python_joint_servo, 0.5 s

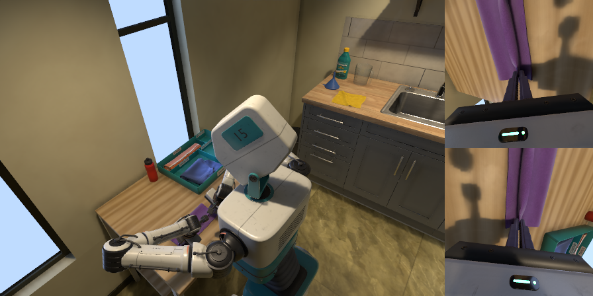R joints 99 15 -119 125 -124 75 29, 396 -45 27, 45 0 -89, 89 1 45, 4. L joints 100 42 -125 139 45 -73 19, 385 164 27, 45 0 -89, -89 -1 -45, 6. Torso joints 330. Base. Camera -289 524 1132, 55 -56 -62, -75 -66 -7
right.servo_j([1.733, 0.255, -2.069, 2.185, -2.166, 1.311, 0.510])
right.gripper.move(0.004)
left.servo_j([1.740, 0.733, -2.178, 2.428, 0.778, -1.269, 0.333])
left.gripper.move(0.006)
torso.move(0.330)
base.move(0.000, 0.000, 0.000)

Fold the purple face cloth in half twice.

right.servo_j([1.748, 0.280, -2.044, 2.148, -2.084, 1.273, 0.425])
right.gripper.move(0.026)
left.servo_j([1.775, 0.741, -2.155, 2.389, 0.893, -1.231, 0.257])
left.gripper.move(0.026)
